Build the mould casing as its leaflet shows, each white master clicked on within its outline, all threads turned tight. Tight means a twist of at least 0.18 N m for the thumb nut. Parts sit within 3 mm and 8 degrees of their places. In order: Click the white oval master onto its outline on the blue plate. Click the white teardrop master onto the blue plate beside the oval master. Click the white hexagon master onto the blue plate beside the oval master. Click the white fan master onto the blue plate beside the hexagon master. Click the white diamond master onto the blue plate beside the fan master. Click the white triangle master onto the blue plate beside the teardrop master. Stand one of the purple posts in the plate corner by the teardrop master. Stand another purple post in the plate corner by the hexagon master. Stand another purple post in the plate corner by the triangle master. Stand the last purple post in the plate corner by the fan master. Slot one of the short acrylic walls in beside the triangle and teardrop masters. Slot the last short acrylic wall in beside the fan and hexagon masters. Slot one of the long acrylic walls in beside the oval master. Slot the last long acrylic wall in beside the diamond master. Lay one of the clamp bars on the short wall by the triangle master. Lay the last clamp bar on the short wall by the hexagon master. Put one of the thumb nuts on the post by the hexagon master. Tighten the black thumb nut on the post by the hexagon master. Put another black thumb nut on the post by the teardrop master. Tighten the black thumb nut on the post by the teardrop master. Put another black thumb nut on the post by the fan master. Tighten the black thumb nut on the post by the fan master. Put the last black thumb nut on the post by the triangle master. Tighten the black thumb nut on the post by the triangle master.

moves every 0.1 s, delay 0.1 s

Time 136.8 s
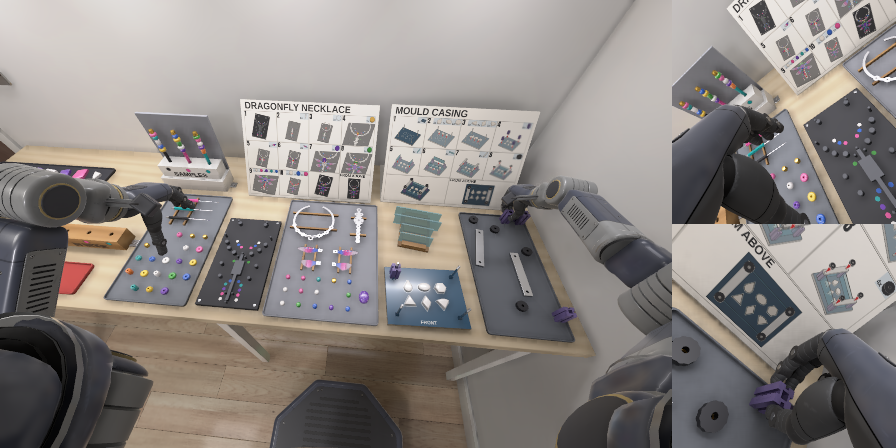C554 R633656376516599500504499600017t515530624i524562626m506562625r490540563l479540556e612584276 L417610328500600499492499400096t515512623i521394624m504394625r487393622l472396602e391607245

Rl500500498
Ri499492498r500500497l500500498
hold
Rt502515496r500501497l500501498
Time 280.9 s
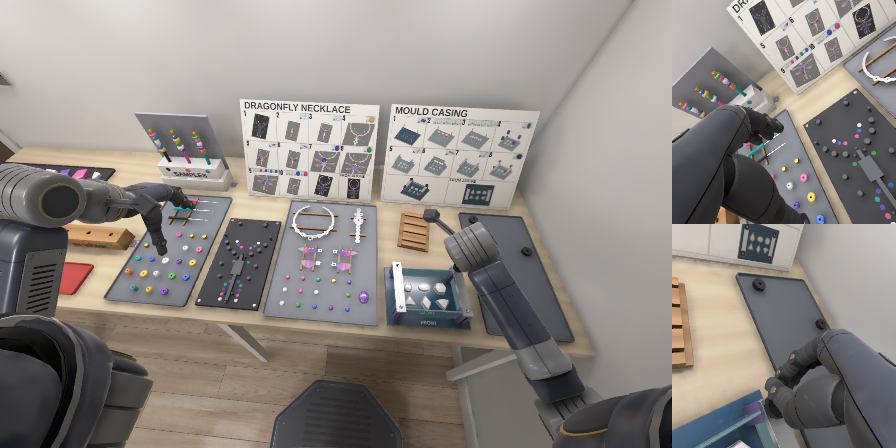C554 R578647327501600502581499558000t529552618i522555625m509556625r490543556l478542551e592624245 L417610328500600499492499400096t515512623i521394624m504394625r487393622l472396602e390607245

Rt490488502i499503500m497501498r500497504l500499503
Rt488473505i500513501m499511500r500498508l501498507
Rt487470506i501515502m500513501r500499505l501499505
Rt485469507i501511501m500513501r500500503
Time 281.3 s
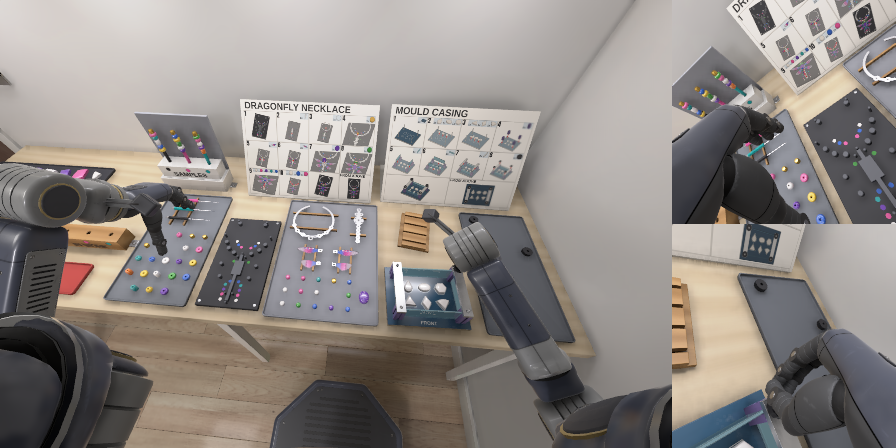C554 R578647327500600502581499558000t528549617i522559625m507559624r490540560l478540554e592624245 L417610328500600499492499400096t515512623i521394624m504394625r487393622l472396602e391607245

Rt486471506m499505501r500500502l500500502
Rt487482502i500500499
Rt498500501m500498500r500500502
Rt502508500i501499500r500500502l500500501
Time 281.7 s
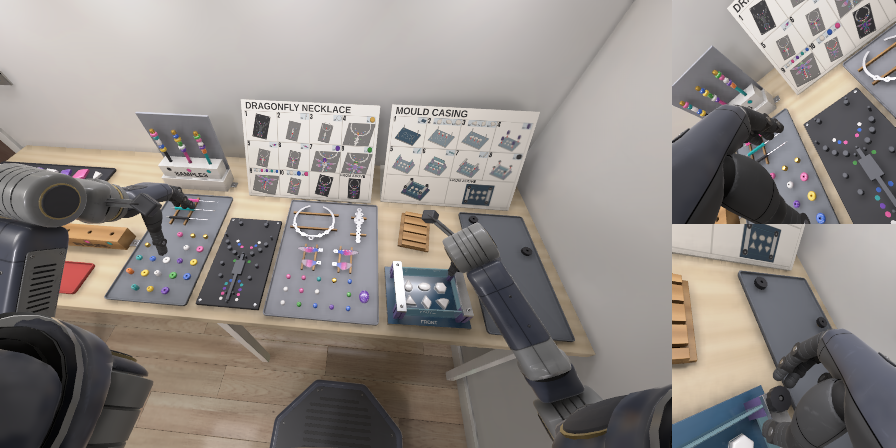C554 R578647327500600501581499559041t511514624i523570626m506570626r490540564l478540558e592624246 L417610328500600500492500400096t515512623i521394624m504394625r487393622l472396602e391607246

Rt505510500
Rt503507500i501499500
Ri500499499l501499501
Rt500498500i500503499m500504500
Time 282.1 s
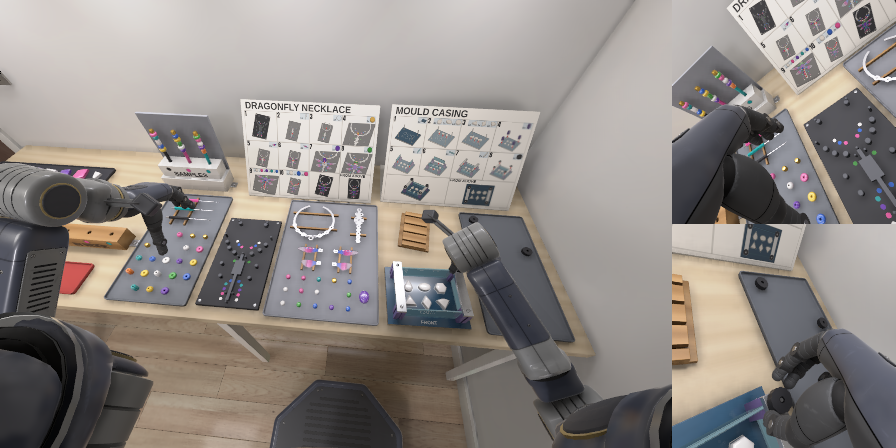C554 R578647327500600501581499559030t515524624i524569626m507569625r490540566l478540559e592624246 L417610328500600499492499400096t515512623i521394624m504394625r487393622l472396602e391607246

Rt500497500
Rt500497500
hold
R501499499
R502492498499499500500
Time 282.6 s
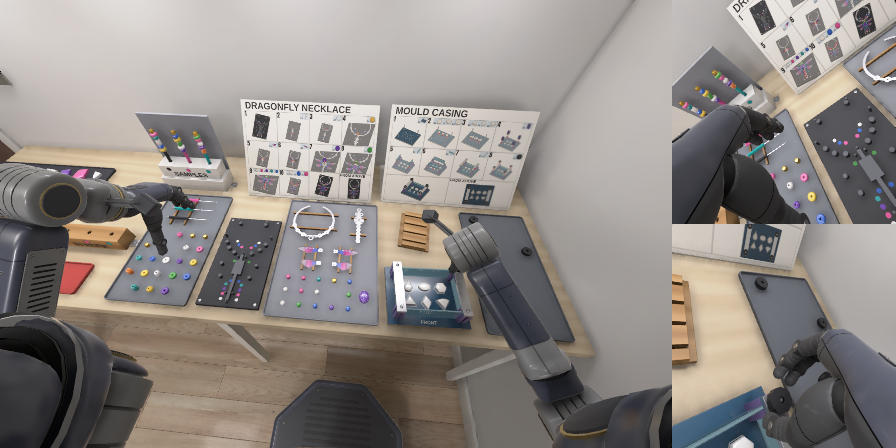C554 R578647327500600501581499559036t515522624i524572625m507572625r490540566l479539560e592624246 L417610328500600499492499400096t515512623i521394624m504394625r487393622l472396602e391607246

R504485498499497500500t500501500m500499500
R515486503500494501500i500499500
R529492508500490501500
R541501512500487500500e518490484
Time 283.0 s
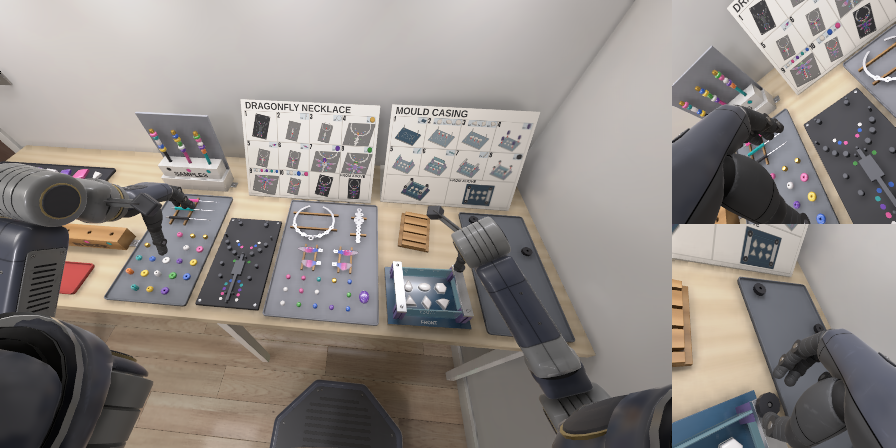C554 R581643327500600500578500563035t515522624i524572625m507572625r490540566l479539560e595623246 L417610328500600499492499400096t515512623i521394624m504394625r487393622l472396602e391607246

R548508515501485500500e519488481
R551512516501483500500e518487483
R552514516501483500500e518486488
R552515516501483500500
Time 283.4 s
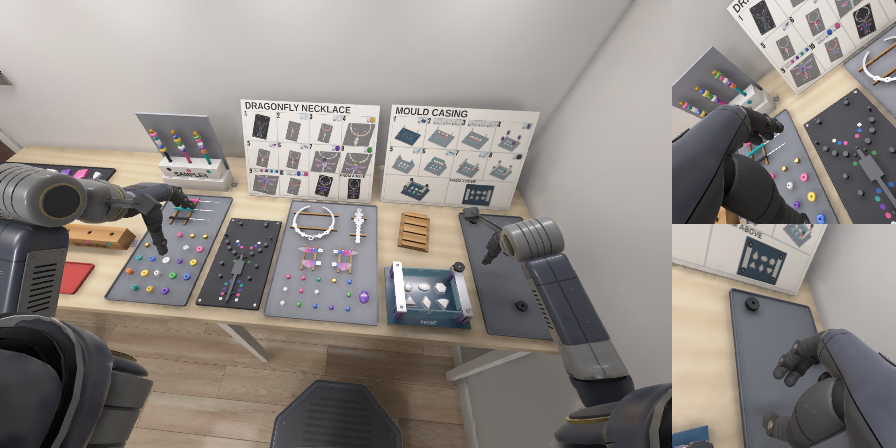C554 R598645333500600500565500576034t515522624i524571625m507571625r490540566l479539560e603618240 L417610328500600499492500400096t515512623i521394624m504394625r487393622l472396602e391607246

R552514516501483500500
R551514515501484500500
R549514515501484500500
R544512514501486499500
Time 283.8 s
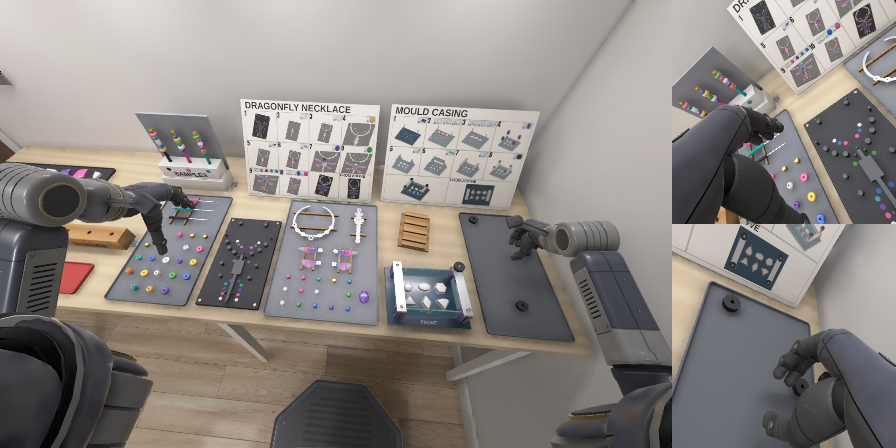C554 R623652341499600499540501592034t515522624i524571625m507571625r490540566l479539560e610610239 L417610328500600500492500400096t515512623i521394624m504394625r487393622l472396602e391607246

R537510512501488499500e511483516
R522506507501492500500
hold
R499500499
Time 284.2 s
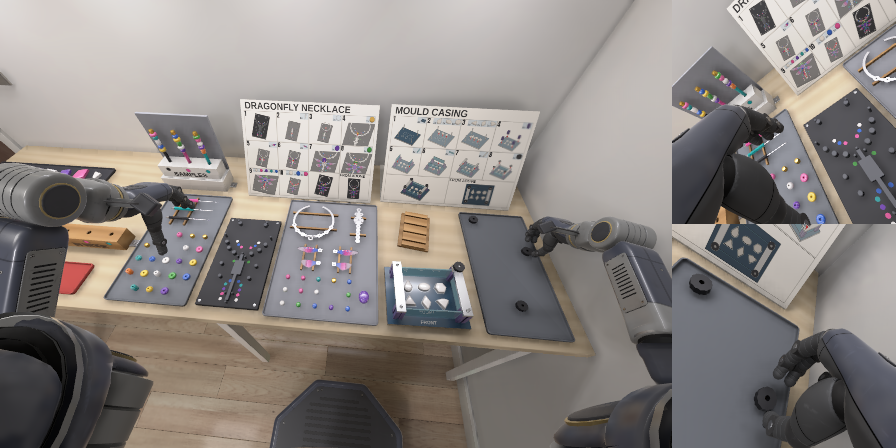C554 R639656347500600500523501597034t515522624i524571625m507571625r490540566l479539560e615603245 L417610328500600499492499400096t515512623i521394624m504394625r487393622l472396602e390607245

hold
hold
hold
hold
R499500500
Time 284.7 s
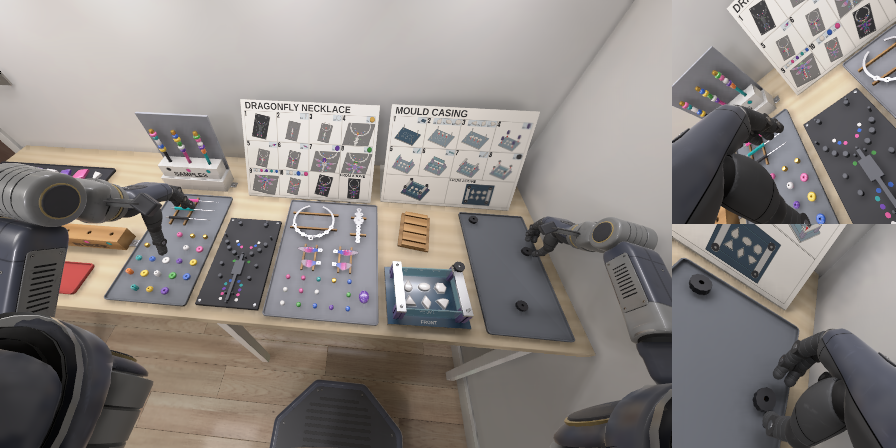C554 R639656347500600500523500597034t515522624i524571625m507571625r490540566l479539560e615603246 L417610328500600499492500400096t515512623i521394624m504394625r487393622l472396602e391607246

hold
hold
hold
R498507499
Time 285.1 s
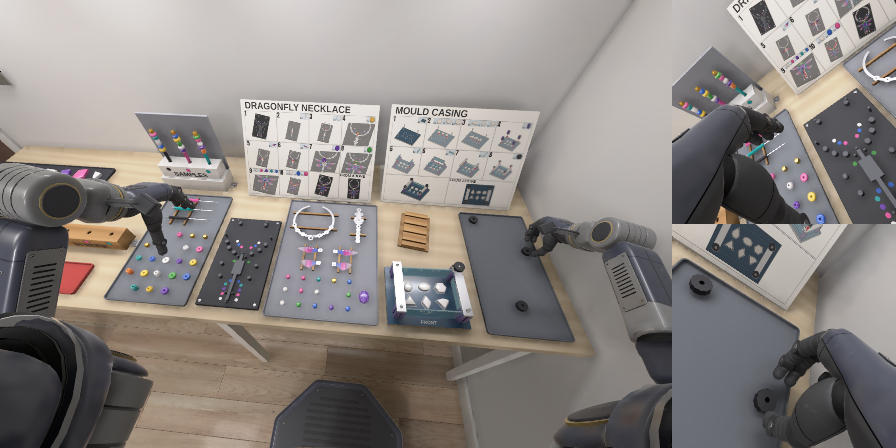C554 R638656347500600500523500597034t515522624i524571625m507571625r490540566l479539560e615603246 L417610328500600499492499400096t515512623i521394624m504394625r487393622l472396602e391607246

R497514499500501499500
R498515499
R500511499
R500506499
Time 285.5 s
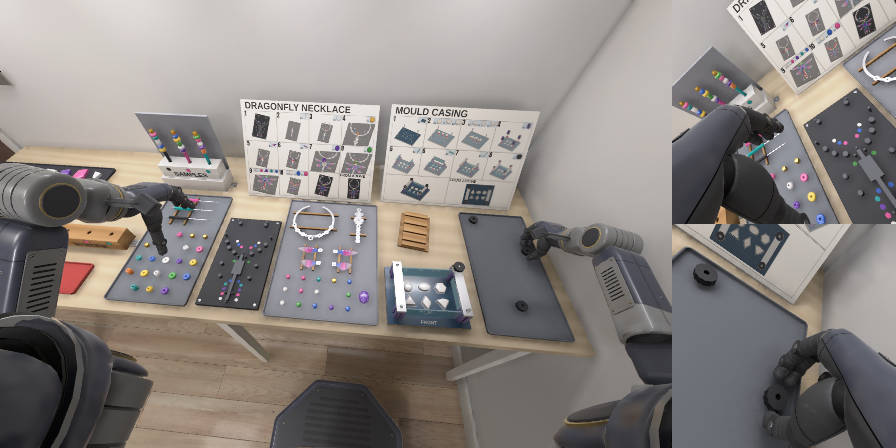C554 R638662347501600500524500597034t515522624i524571625m507571625r490540566l479539560e613605246 L417610328500600499492499400096t515512623i521394624m504394625r487393622l472396602e391607246

hold
hold
Rt500504500i500496500m500496500
Rt500505500m500495500
Ri500496500m500495500
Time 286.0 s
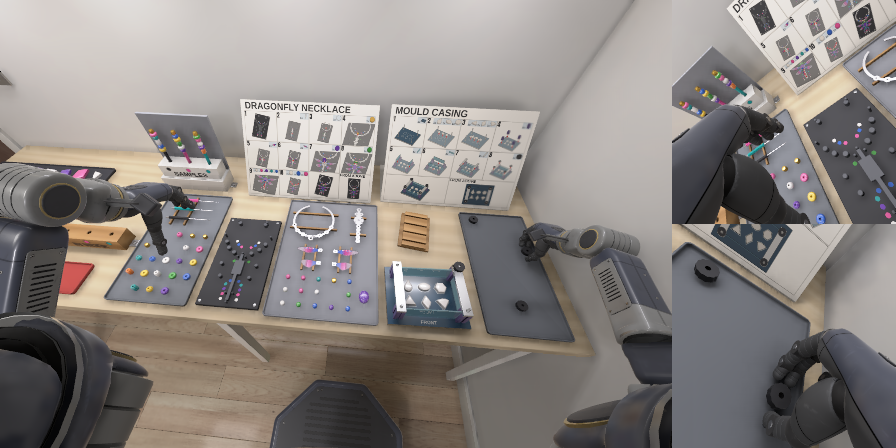C554 R638663347501600500524500597031t515523624i524569625m507570625r490540566l479539560e613606246 L417610328500600499492500400096t515512623i521394624m504394625r487393622l472396602e391607246

Rt500505500i500496500m500495500
Rt500504500i500496500m500495500
Rt500505500i500495500m500495500
Rt500501500i500495500m500499500
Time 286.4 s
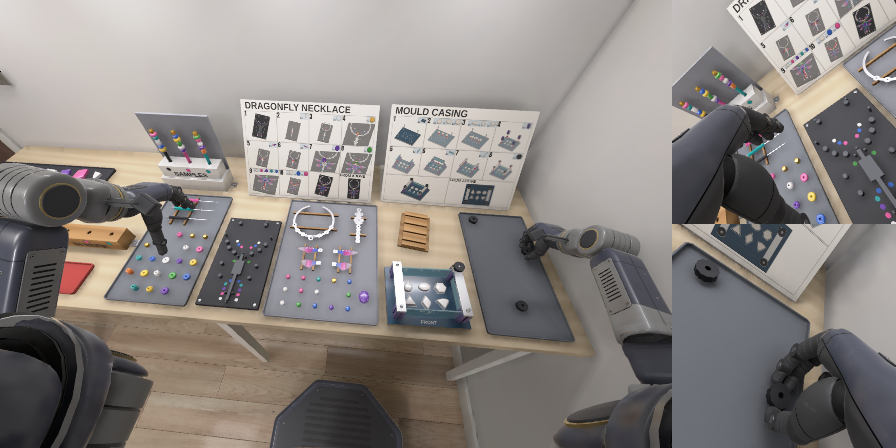C554 R638663347501600500524500597022t515528625i524564625m507564626r490540566l479539560e613606246 L417610328500600499492499400096t515512623i521394624m504394625r487393622l472396602e391607246

Ri500497500
Rt500507498i499499499m499496498r500500499l500500499
Rt501512497i499497499m499494498r500500497l500500498
Rl501500497
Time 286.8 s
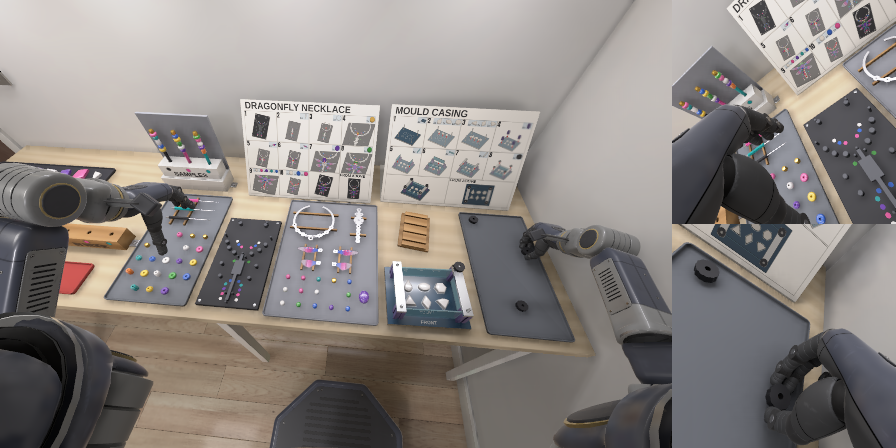C554 R638663347501600500524500597020t515528625i524563625m506563625r490540566l479539559e613606246 L417610328500600499492499400096t515512623i521394624m504394625r487393622l472396602e391607246

Ri499496499r500500497
Rr500500497l501501497
Rm500494498r500500497
Rr500500497l500500498
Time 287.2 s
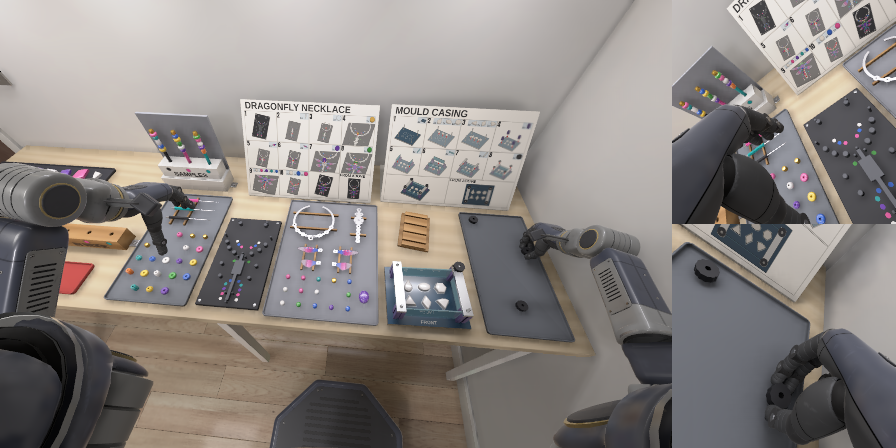C554 R638663347501600500524500597019t515529624i523563625m506563626r490540562l479539556e613606246 L417610328500600499492499400096t515512623i521394624m504394625r487393622l472396602e391607246

R498498499500499500500i500495499r500500497l500500498
R493493498500494500500t500511497l500500498
R486487496501488500500i499495498r500501497l500501498
R476486494501479500500l500501498
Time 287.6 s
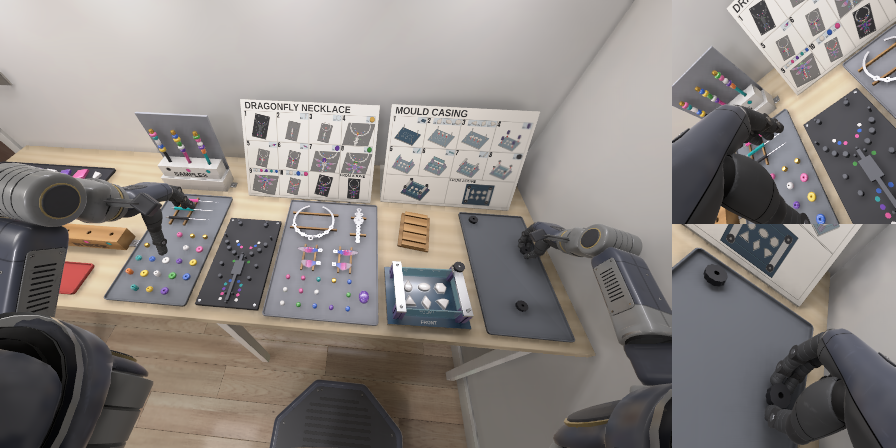C554 R636661347501600500517500599019t515529624i524563626m506563626r490540559l479540553e613606246 L417610328500600499492499400096t515512623i521394624m504394625r487393622l472396602e391607246

R467489493500472500500e503496496
R464491493499470500500t500512497r499501499l500501499e503495500
R464492493499469500500t500513496i499494498m500493497e502497503
R463493493500468500500r499501499l500501499e502497506
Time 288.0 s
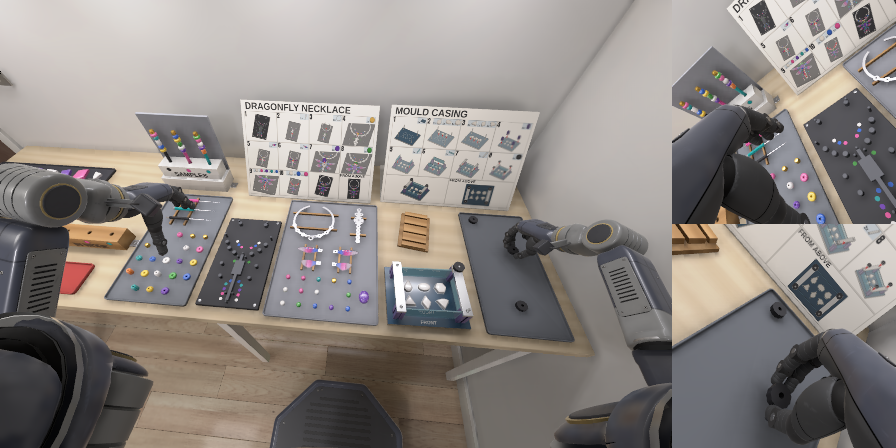C554 R622657344501600500476500597019t515529624i523563625m506563626r490541557l479541551e614605243 L417611328500600499492499400096t515512623i521394624m504394625r487393622l472396602e391607246

R463492492500468501500r500502499e502496508
R462491492500468501500e502495512
R462491492500467500500e502494515
R462492492500467500500e501493518
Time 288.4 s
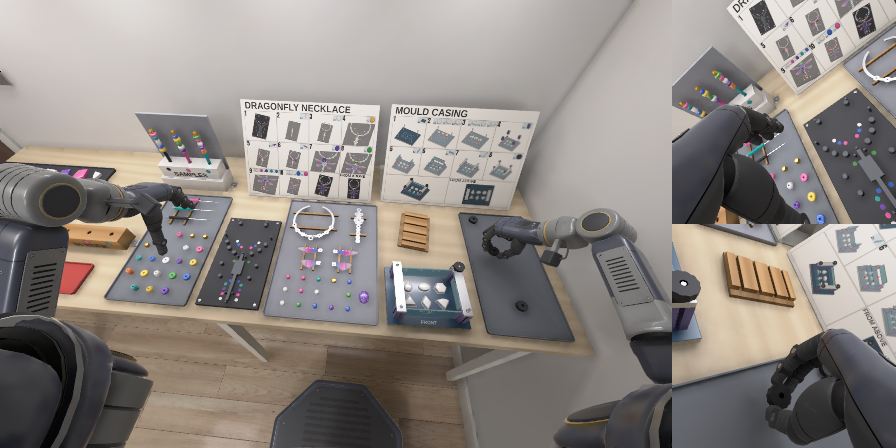C554 R605653341501600501433500574019t515529624i523563625m506562626r490543556l478542551e615603246 L417610328500600499492499400096t515512623i521394624m504394625r487393622l472396602e391607246

R462492493499468500500
R463492493499469500500
R464493492499469500500
R463492492500469501500
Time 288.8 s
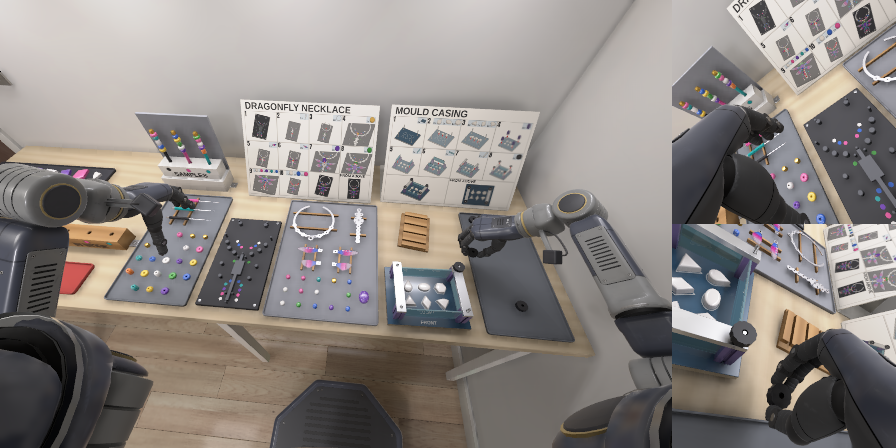C554 R589650337501600501406501534019t515529624i523563625m506562626r490543556l478542551e615601254 L417611328500600499492499400096t515512623i521394624m504394625r487393622l472396602e391607245

R463492493500468501500e496490528
R463492492499468500500e494488530
R463492492499468500500e491489531
R462492492500468500500e488491531
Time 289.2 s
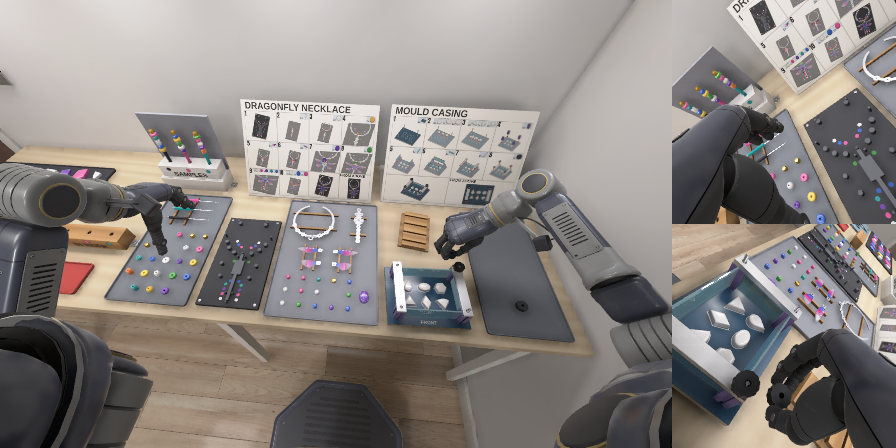C554 R573647334501600500401501485019t515529624i523563625m506562626r490543556l478542551e613597265 L417610328500600499492499400096t515512623i521394624m504394625r487393622l472396602e391607245

R463492492500468500500e485491532
R463492492500469500500e482490532
R464493493500470500500e480490532
R464494492499469500500
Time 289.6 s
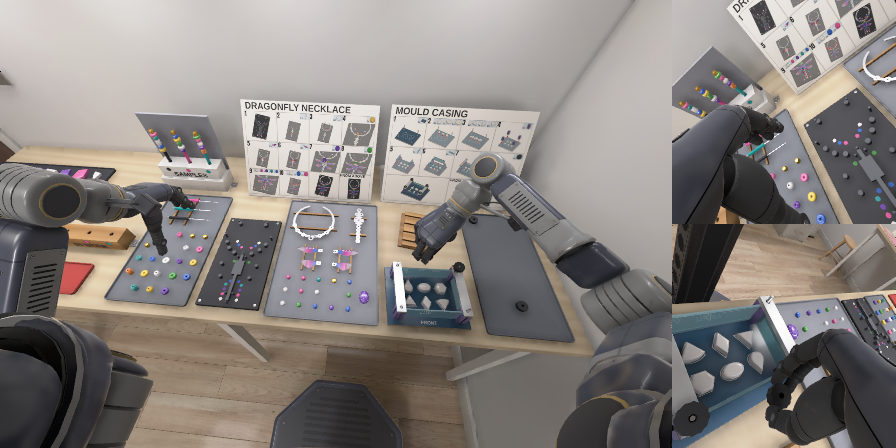C554 R556644331501600501419501441019t515529624i523563625m506562626r490543556l478542551e607593279 L417611328500600499492499400096t515512623i521394624m504394625r487393622l472396602e391607245

R465495492499469500500
R468498493500473500500
R475501494500478500500
R487501496500487500500
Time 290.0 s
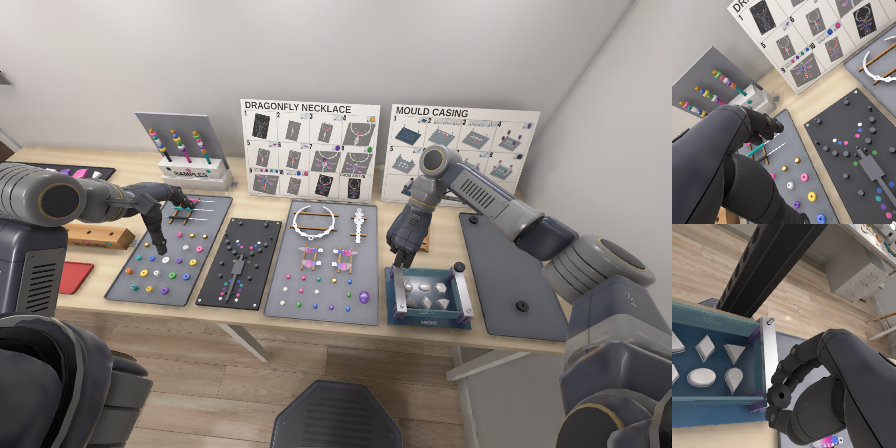C554 R542642328501600500452501412019t515529624i523563625m506562626r490543556l478542551e596590291 L417610328500600499492499400096t515512623i521394624m504394625r487393622l472396602e391607245

R497500498
hold
hold
hold
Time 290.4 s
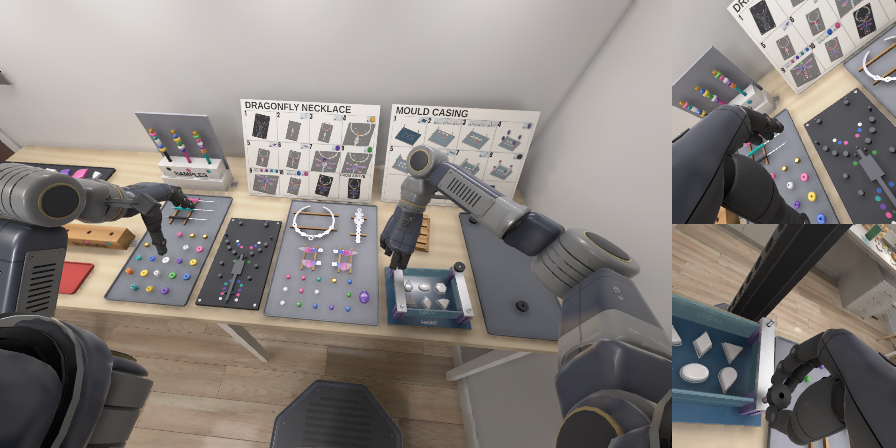C554 R540642328501600500459501409019t515529624i523563625m506562626r490543556l478542551e592589294 L417610328500600499492500400096t515512623i521394624m504394625r487393622l472396602e391607245

hold
hold
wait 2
R502502498500500501500
R503504497
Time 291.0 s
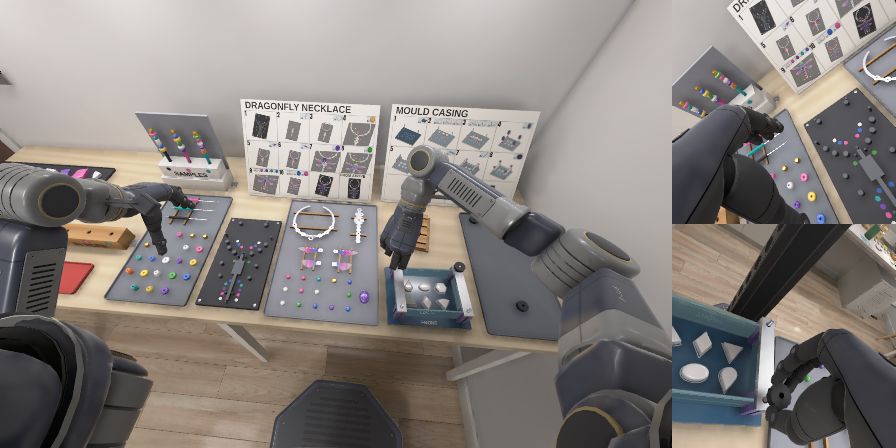C554 R540642328500600500459500409019t515529624i523563625m506562626r490543556l478542551e592589294 L417610328500600499492499400096t515512623i521394624m504394625r487393622l472396602e391607245

R502505498
R501505499
hold
R500502499
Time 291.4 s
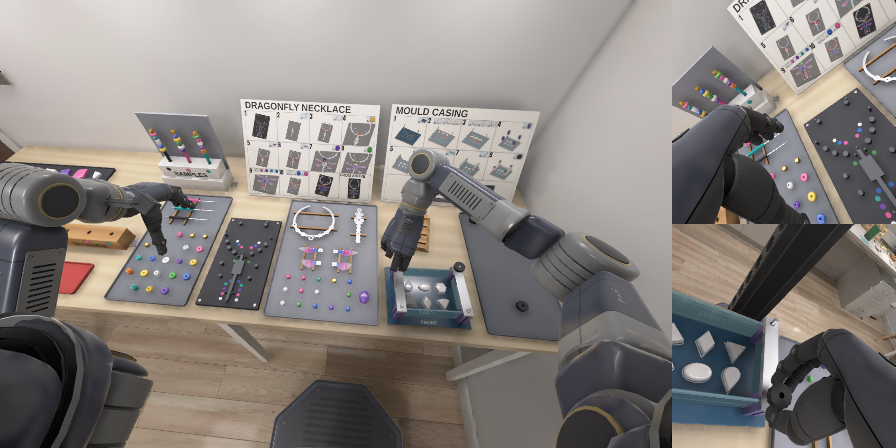C554 R540644327500600500459500409018t515529624i523562625m506562625r490543556l478542551e593590293 L417610328500600500492500400096t515512623i521394624m504394625r487393622l472396602e391607246

hold
hold
R501502499e500497501
R501503499
